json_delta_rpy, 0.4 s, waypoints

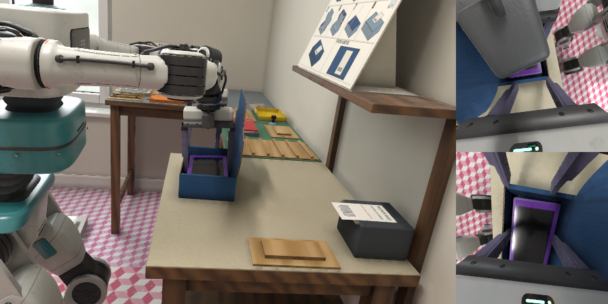R 459 47 44, 6 -1 -100, 99 -13 6, 108. L 454 168 75, -4 -29 -96, -99 13 0, 76. Base. Camera 322 -928 424, 18 93 -32, 98 -16 9

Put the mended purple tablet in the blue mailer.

{"right": {"position": {"x": 0.9, "y": 0.5, "z": -7.0}, "rotation": {"roll": -0.1, "pitch": 0.1, "yaw": 0.0}, "grip": 0.96}, "left": {"position": {"x": -0.6, "y": 0.6, "z": -13.7}, "rotation": {"roll": 0.9, "pitch": 0.0, "yaw": 0.1}}}
